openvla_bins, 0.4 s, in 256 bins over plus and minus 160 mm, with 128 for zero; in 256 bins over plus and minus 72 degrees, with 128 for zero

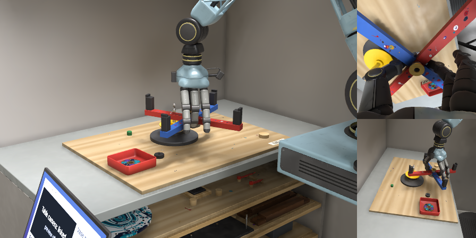R 41 -3 1498, 0 96 29, 14 29 -95, 48, tips 0 -37 175, 30 97 175, 0 35 178, -30 94 176. Camera 559, 0 -96 -29

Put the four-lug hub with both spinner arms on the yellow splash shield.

109 87 159 128 145 133 56 128 128 128 128 125 129 128 128 128 128 128 128
